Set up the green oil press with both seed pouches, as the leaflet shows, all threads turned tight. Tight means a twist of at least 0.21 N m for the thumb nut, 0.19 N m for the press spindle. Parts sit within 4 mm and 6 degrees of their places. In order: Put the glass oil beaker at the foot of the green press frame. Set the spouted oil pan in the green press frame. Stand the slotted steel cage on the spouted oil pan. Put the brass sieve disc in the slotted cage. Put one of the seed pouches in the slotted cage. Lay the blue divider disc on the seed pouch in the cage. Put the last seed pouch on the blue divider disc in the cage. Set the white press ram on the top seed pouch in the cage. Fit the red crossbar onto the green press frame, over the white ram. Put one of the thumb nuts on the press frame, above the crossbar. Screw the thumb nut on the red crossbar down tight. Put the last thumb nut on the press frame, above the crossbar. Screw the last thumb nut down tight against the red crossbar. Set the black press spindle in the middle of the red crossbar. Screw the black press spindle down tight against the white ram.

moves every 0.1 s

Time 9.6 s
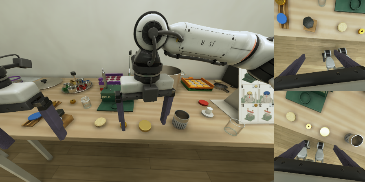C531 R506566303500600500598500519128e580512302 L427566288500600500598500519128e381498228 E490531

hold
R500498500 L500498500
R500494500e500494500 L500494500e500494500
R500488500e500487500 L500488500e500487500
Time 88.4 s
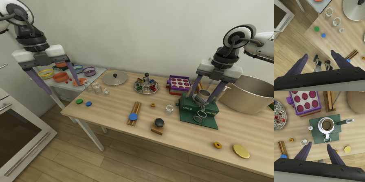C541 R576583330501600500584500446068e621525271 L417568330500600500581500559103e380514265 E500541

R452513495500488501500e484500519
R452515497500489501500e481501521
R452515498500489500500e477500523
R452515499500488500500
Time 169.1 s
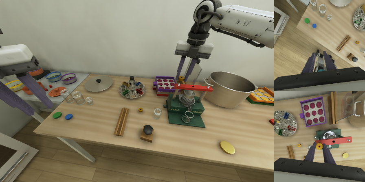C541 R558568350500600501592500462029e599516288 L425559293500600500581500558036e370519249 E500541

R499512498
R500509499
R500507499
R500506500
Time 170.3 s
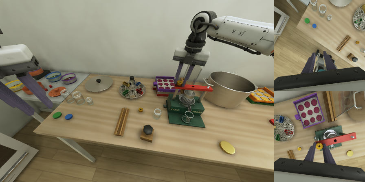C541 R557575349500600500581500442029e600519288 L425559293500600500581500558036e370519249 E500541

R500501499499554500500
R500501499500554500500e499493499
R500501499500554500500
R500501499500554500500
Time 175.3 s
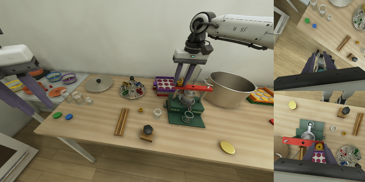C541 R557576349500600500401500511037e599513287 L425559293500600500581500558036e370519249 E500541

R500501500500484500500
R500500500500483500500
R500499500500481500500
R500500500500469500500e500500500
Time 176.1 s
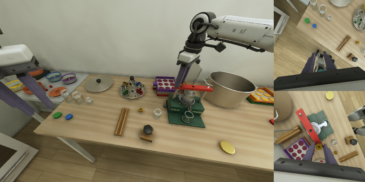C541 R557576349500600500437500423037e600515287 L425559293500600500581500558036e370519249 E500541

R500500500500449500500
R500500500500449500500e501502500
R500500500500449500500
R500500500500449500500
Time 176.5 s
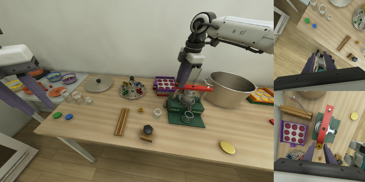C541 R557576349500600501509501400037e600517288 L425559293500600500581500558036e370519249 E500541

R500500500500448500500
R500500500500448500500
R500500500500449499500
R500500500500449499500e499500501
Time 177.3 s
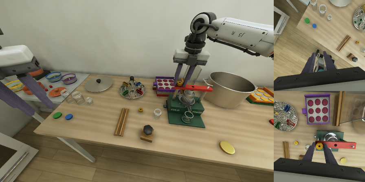C541 R557576349500600500597500477037e600520288 L425559293500600500581500558036e370519249 E500541

R500500500500500500483
hold
hold
hold
hold
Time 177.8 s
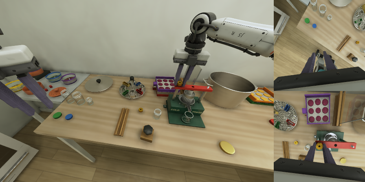C541 R557576349500600500597500478029e600520288 L425559293500600500581500558036e370519249 E500541

hold
R500500500500504500500
R500500500500522500500
R500500500500542500500
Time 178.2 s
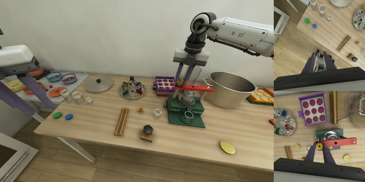C541 R557576349500600500593500464028e600520288 L425559293500600500581500558036e370519249 E500541

R500500500500550500500
R500500500500552500500e498495500
R500500500500552500500
R501500500500552500500
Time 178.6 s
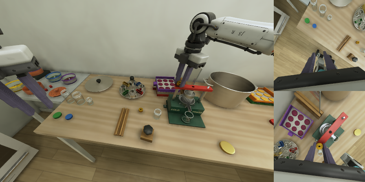C541 R557576349500600500532500405028e600518288 L425559293500600500581500558036e370519249 E500541

R501500499500552500500
R501500499500550500500
R501500499500537500500e499495499
R501500499500524500500
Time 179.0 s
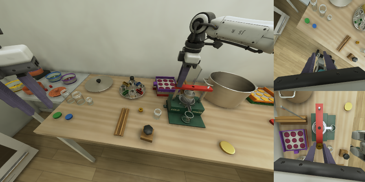C541 R557576349500600500469500405028e600516288 L425559293500600500581500558036e370519249 E500541

R501500499500518500500
R501500498500517500500
R501500498500517500500
R501500498500520500500
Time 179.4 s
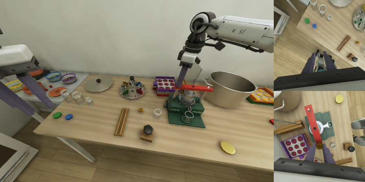C541 R557576349500600500444500417028e600516287 L425559293500600500581500558036e370519249 E500541

R501500498500532500500
R501500498500545500500
R500500498499550500500e498492498
R500500498499551500500
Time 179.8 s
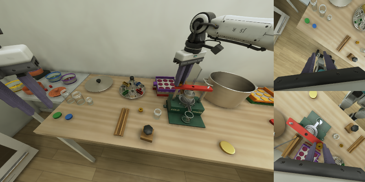C541 R557576350500600500405500470028e599514287 L425559293500600500581500558036e370519249 E500541

R500500498499552500500
R500500497499552500500
R500500497500552500500
R499500497500552500500
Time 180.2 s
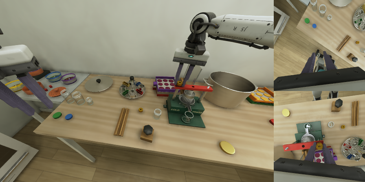C541 R558576350500600501412500547028e599512286 L425559293500600500581500558036e370519249 E500541

R499500498499552500500
R499500498499552501500
R499500498500552501500e498492498
R498500498500551500500
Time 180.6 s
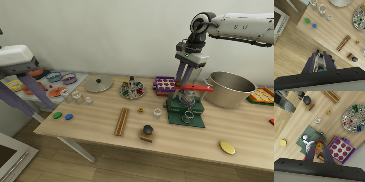C541 R558576349500600500472500596028e598510286 L425559293500600500581500558036e370519249 E500541

R498500498500551500500
R498500499500552501500
R498500499500552501500
R498500499500548501510
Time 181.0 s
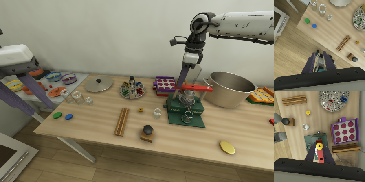C541 R558576349500600500548500588028e597507285 L425559293500600500581500558036e370519249 E500541

R498500499500530500509
R498500500500512500500
hold
hold
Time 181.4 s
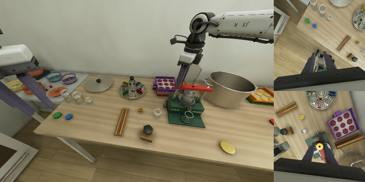C541 R557576349500600500564500577037e596506285 L425559293500600500581500558036e370519249 E500541

R500500500
hold
hold
hold
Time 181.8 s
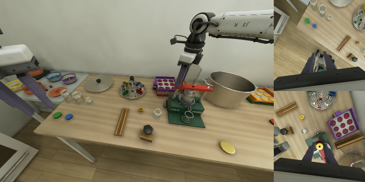C541 R557576349500600500564500577037e596506285 L425559293500600500581500558036e370519249 E500541

R500500500500478500500
R500500500500455500500
R500500500500448500500e502504501
R501500500500448500500
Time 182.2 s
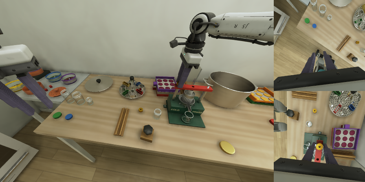C541 R557576349500600500506500600037e597508285 L425559293500600500581500558036e370519249 E500541

R500500500500448500500
R500500500500451500500
R500500500500463500500
R500500500500475500500
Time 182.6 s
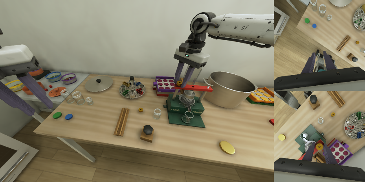C541 R557576349500600500445500583037e598510286 L425559293500600500581500558036e370519249 E500541

R500500500500481500500
R500500500500483500500
R500500500500484500500
R500500500500481500500
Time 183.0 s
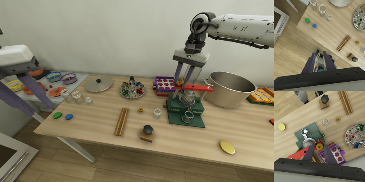C541 R557576349500600500424500566037e599512286 L425559293500600500581500558036e370519249 E500541

R500500500500468500500
R500500500500458500500e501502500
R500501500500464500500
R500500500500476500500
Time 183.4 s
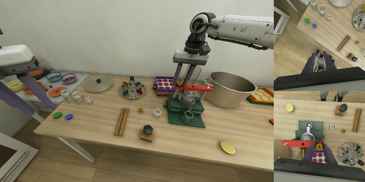C541 R557576349500600500402500519037e599513287 L425559293500600500581500558036e370519249 E500541

R500500500500482500500
R500500500500483500500
R500500500500483500500
R500500500500480500500
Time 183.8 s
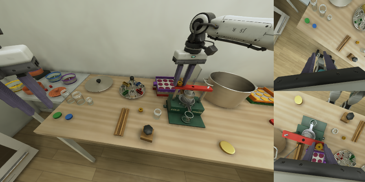C541 R557576349500600500400500492037e599514287 L425559293500600500581500558036e370519249 E500541

R500500500500468500500
R500500500500455500500
R500500500500450500500
R500500500500448500500e501502500
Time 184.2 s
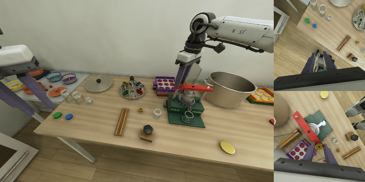C541 R557576349500600500427500431037e599516287 L425559293500600500581500558036e370519249 E500541

R500500500500448500500
R500500500500450500500
R500500500500462500500
R500500500500476500500
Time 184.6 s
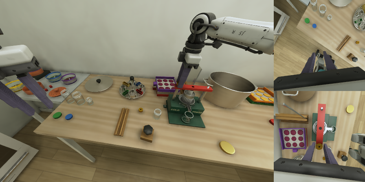C541 R557576349500600500484500401037e600517288 L425559293500600500581500558036e370519249 E500541

R500500500500482500500
R500500500500483500500
R500500500500483500500
R500500500500481500500
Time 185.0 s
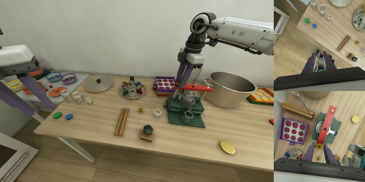C541 R557576349500600500511500401037e600518288 L425559293500600500581500558036e370519249 E500541

R500500500500469500500
R500500500500458500500e499500501
R500501500500464500500
R499500500500475500500
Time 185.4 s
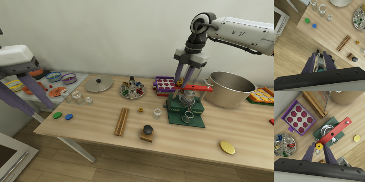C541 R557576349500600500555500417037e600518288 L425559293500600500581500558036e370519249 E500541

R500500500500481500500
R500500500500483500500
R500500500500483500500
R500500500500481499500
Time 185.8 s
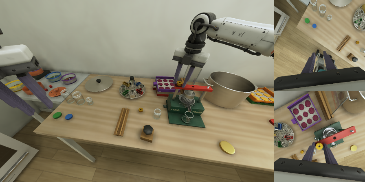C541 R557576349500600500579500438037e600519288 L425559293500600500581500558036e370519249 E500541

R500500500500469499500
R500500500500459500500
R500500500500471500500
hold
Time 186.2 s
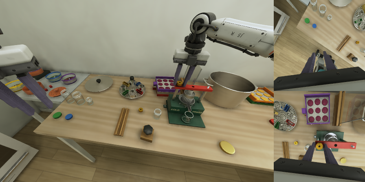C541 R557576349500600500598500478037e600520288 L425559293500600500581500558036e370519249 E500541

hold
R500500500500500500483
hold
hold
hold
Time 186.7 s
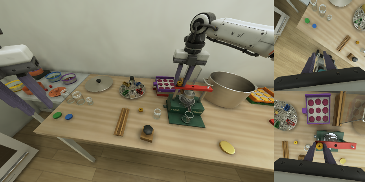C541 R557576349500600500598500478028e600520288 L425559293500600500581500558036e370519249 E500541

hold
hold
R500500500500504500491
R500500500500522500500
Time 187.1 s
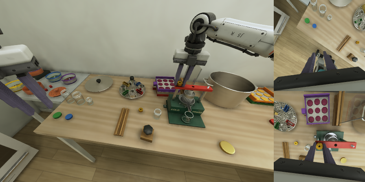C541 R557576349500600500596500471028e600520288 L425559293500600500581500558036e370519249 E500541

R500500500500541500500e499495499
R500500500500550500500
R500500500500552500500
R500500500500552500500
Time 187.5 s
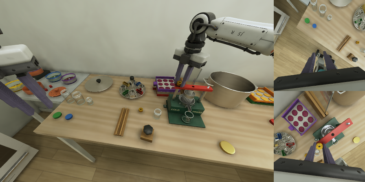C541 R557576349500600500559500419028e600518288 L425559293500600500581500558036e370519249 E500541

R500500500500552500500
R501500499500552500500e500494498
R501500499500552500500
R501500499500552500500
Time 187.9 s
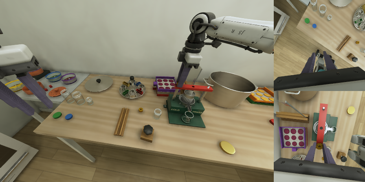C541 R557576349500600500474500404028e599516288 L425559293500600500581500558036e370519249 E500541

R501500499500550500500
R501500499500537500500
R501500498500524500500
R500500498500519500500
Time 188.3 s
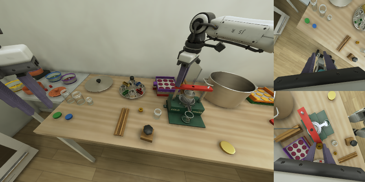C541 R557576349500600500430500429028e599516287 L425559293500600500581500558036e370519249 E500541

R500500498500517500500
R500500498500517500500
R500500498500519500500
R500500498500531500500e500494498
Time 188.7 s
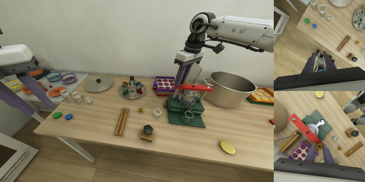C541 R557576349500600500412500453028e599515287 L425559293500600500581500558036e370519249 E500541

R500500498500542500500
R500500498500536500500
R500500498500524500500
R500500498500518500500
